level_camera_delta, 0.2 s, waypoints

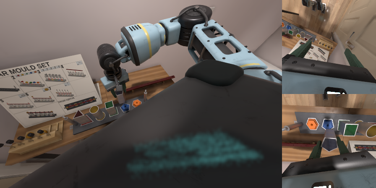R -113 410 295, 0 100 0, -80 0 -60, 47. L -396 88 -58, 0 100 0, -81 0 -58, 110. Base. Head -36 55. Camera 546, 0 82 57, 100 0 0

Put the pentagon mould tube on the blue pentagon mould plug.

R516518478500495500491 L500500500 B500500500 E501500
